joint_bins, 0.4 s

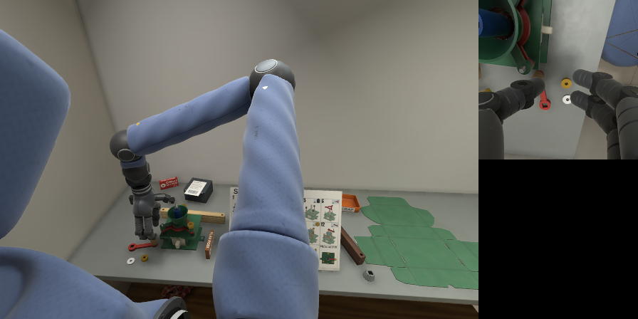R joints 112 1 -106 117 -66 12 15, 523 187 156, 1 1 -100, -98 -18 -1, 34, tips 0 -29 176, 15 27 178, -15 27 178. Torso joints 685. Base. Camera 10 -239 798, 84 16 -51, 19 -98 -1

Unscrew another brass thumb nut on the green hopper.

136 145 135 132 119 140 173 57 128 128 128 128 128 128 128 128 128 128 128 128 128
